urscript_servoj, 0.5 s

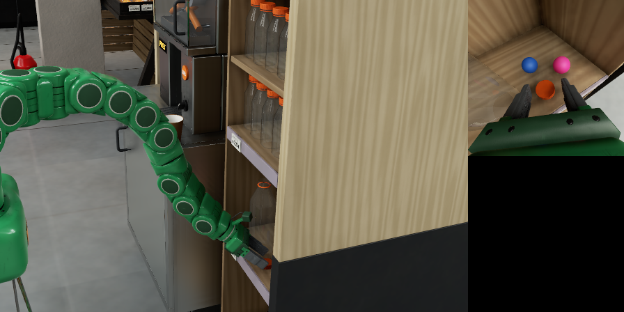R joints -44 31 18 17 44 -12 165, 828 104 32, 72 -34 -61, -42 -91 0, 60. Camera 157 -1245 1052, 35 84 -42, 93 -37 3
servoj([-0.7663, 0.5488, 0.3135, 0.2934, 0.7759, -0.2075, 2.8815])
rq_move(92)

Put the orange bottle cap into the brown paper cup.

servoj([-0.7623, 0.5657, 0.3048, 0.2726, 0.8148, -0.1931, 2.8609])
